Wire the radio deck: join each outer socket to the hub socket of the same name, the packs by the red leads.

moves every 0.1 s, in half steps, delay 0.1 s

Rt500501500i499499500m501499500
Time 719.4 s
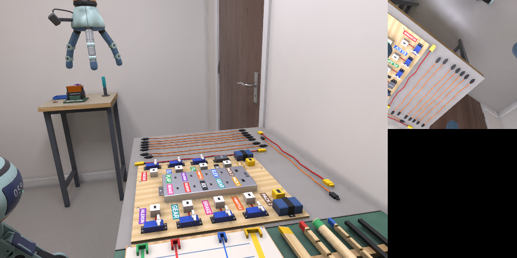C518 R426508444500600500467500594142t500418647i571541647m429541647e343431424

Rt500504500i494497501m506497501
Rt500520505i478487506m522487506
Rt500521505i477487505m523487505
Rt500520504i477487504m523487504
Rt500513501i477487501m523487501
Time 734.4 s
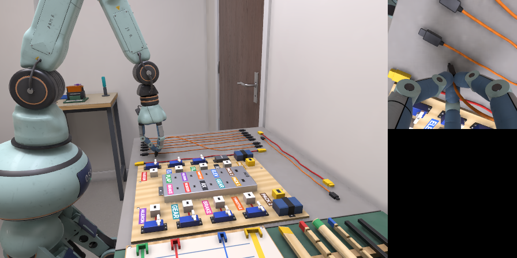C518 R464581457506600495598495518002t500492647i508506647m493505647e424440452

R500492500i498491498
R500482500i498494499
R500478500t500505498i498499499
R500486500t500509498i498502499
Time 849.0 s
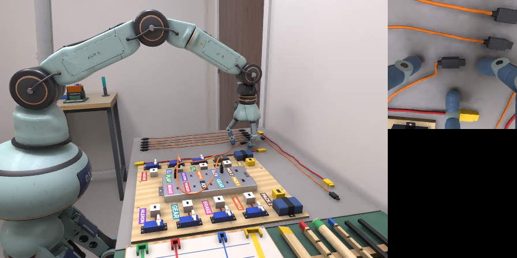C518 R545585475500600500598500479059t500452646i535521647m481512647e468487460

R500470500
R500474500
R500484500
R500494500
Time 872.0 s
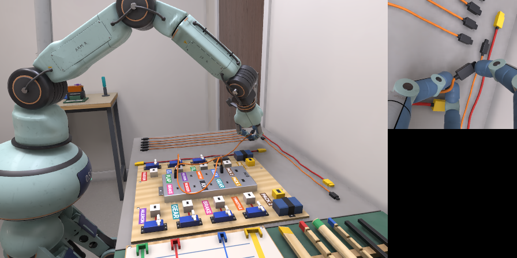C518 R549577472527583549596472494020t500492647i533519647m493504647e462474444

R498500499500528500500
R498500499500516500500
R499500502500506500500
hold
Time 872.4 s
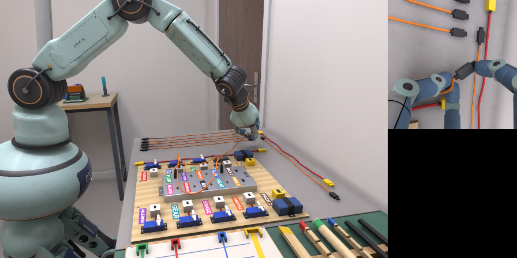C518 R549577472536583543593472475020t500492647i533519647m493504647e459470446

hold
hold
Ri492495500
Ri487492500
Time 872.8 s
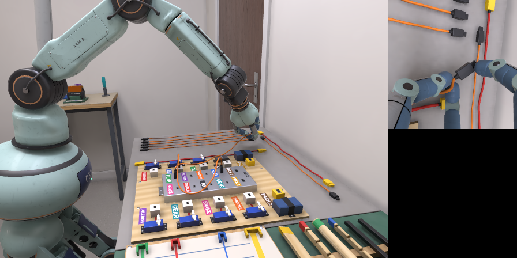C518 R549577472536583542593472474020t500492647i533519647m493504647e459470446

Ri488493500
hold
hold
hold
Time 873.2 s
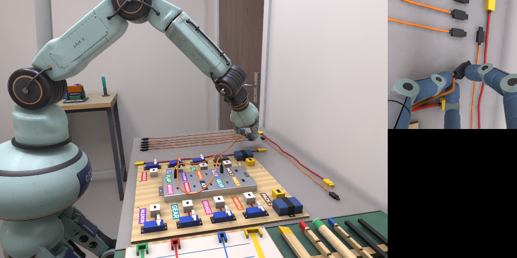C518 R549577472536583542593472475011t500492647i521512647m493504647e459470446

hold
hold
hold
Ri490495501
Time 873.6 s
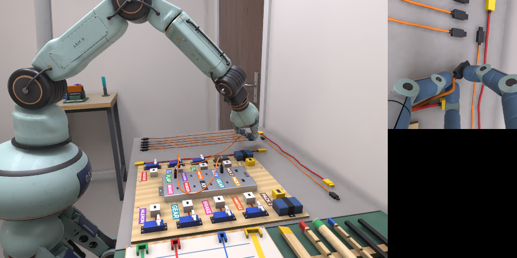C518 R549577472536583542593472475011t500492647i520511647m493504647e459470446

hold
Ri489494500
Ri488492497
Ri487491496
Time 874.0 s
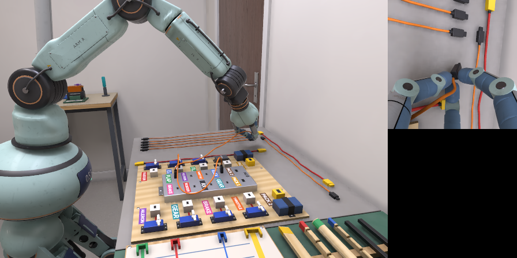C518 R549577472536583542593472475005t500492647i513508649m493504647e459470446

Ri487491495
Rt500503499
Rt500506498
Rt500509497m501501500
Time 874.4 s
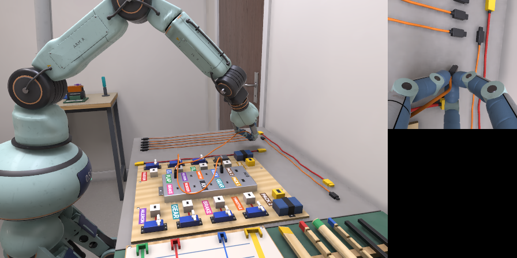C518 R549577472536583542593472475002t500489648i506505648m492503647e459470446

Rt500511495
Rt500512493
hold
hold
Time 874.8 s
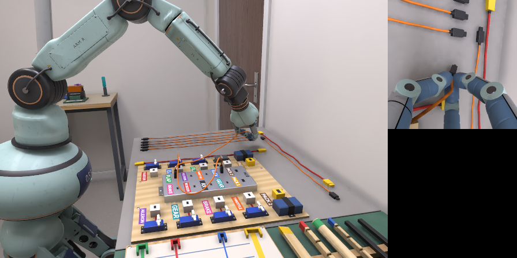C518 R549577472536583542593472475000t500492647i505506648m492504647e459470446

Rt500498500
Rt500497501
Rt500496501
Rt500499501
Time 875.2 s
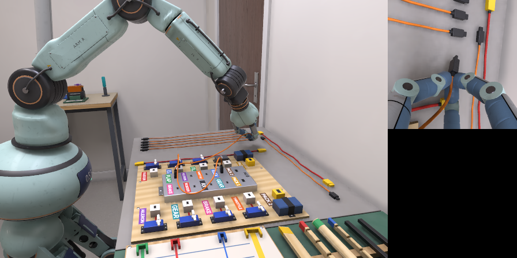C518 R549577472536583542593472475000t500491647i504503648m491504648e459470446

Rt500501500
Rt500504499
Rt500507498
Rt500509497
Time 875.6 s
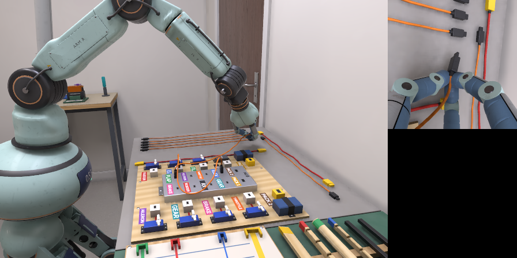C518 R549577472536583542593472475001t500490648i504502647m491504648e459470446

Rt500509496
hold
Rt500502498
Rt500500499
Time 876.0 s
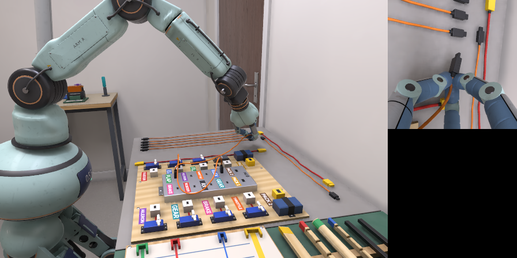C518 R549577472536583542593472475000t500493647i503504647m490505648e459470446

hold
hold
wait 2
Rt500503499
Rt500504499
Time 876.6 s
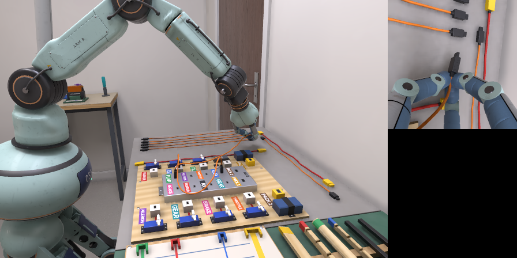C518 R549577472536583542593472475000t500491647i503502647m490505648e459470446

Rt500505499
Rt500505498
R500500500496500500500t500502499
R499498502488502504500t500500499
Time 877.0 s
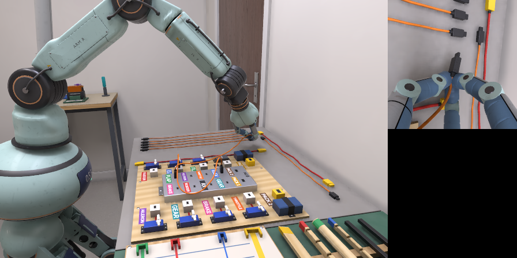C518 R549577472536583542593472475000t500492647i503503647m490505648e459470446

R500496504480502507500
R502496505478502506500
R502498505475504507500t500502499
R502498505470504510500t500503499
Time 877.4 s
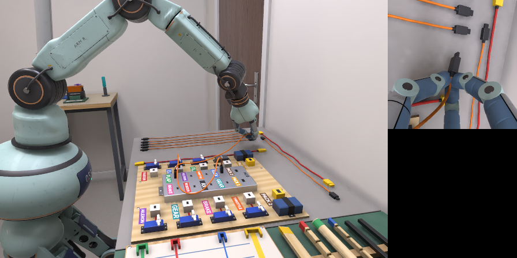C518 R549577473533589531593473477000t500491647i503502647m490505648e459469450

R499498508465504512500t500504499
R500498506464504514500t500503499
R501500507457504515500
R503502510441506519500t500501499
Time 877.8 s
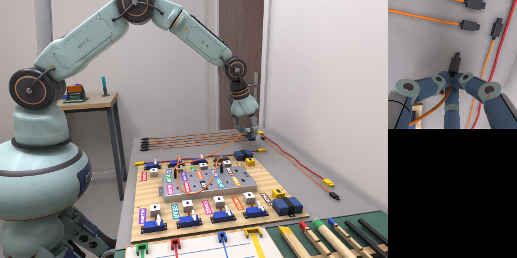C518 R548577473526596507595476480000t500491647i503502647m490505648e459471457

R503502510429508521500
R504502510425510521500
R503506508430508519500
R501512507442506515500
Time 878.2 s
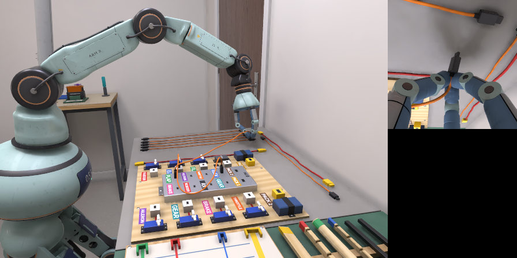C518 R549576473512591460597481485000t500491647i503502647m490505648e465488471

R499514504465506512500
R496514500489504506500
R496510499506500502500
R499504497514500502500
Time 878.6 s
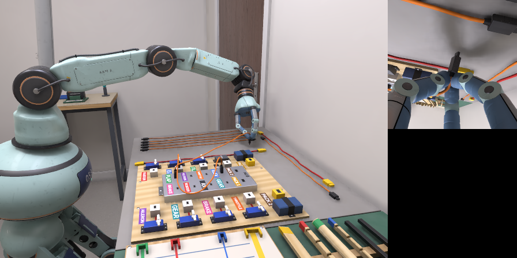C518 R549578474502578437598485486000t500491647i503502647m490505648e469511480

R499502497519500501500
R501502498519500501500
R501500498517500500500
R499502497517500500500
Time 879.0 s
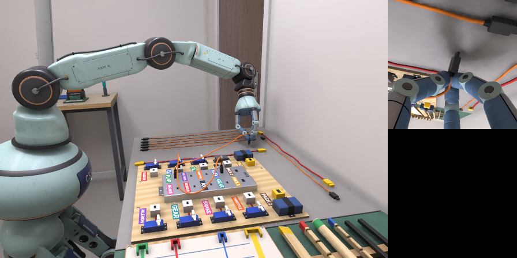C518 R548579473502585447598488484000t500491647i503502647m490505648e469504476

R499500497517500500500
R501500498517500500500
R501500498517500500500
R499502497519500501500
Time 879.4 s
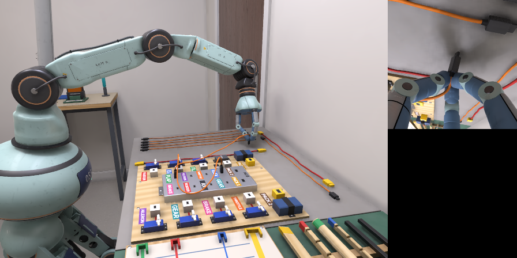C518 R548579473502591458598490483000t500491647i503502647m490505648e469498473

R501500498520500499500
R501500498517500500500
R501500498517500500500
R499502497519500501500
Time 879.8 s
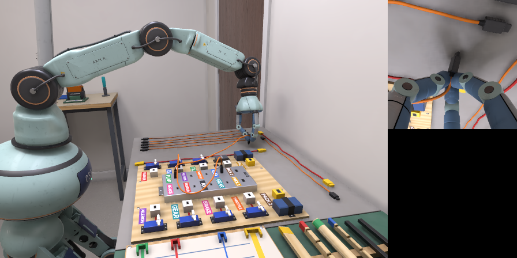C518 R548580473502595470598493482000t500491647i503502647m490505648e468494469

R500502496519500501500
R501500496517500500500
R501502498517500500500
R499502497517500500500
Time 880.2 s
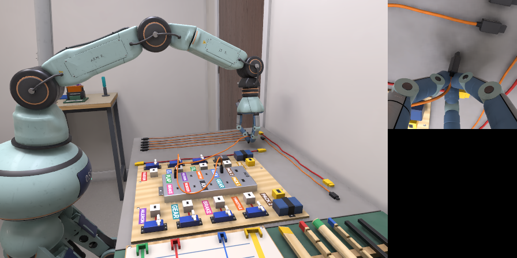C518 R548580473501599483598496481000t500491647i503502647m490505648e468491464

R499500497513500499500
hold
R502498501502500501500
R499494502
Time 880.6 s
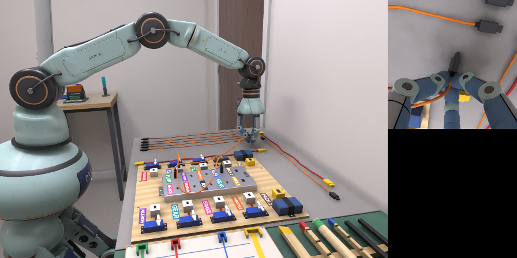C518 R548580473501600492598497481000t500491647i503502647m490505648e468488461

R500484500
R500476500
R500480500
R500490500
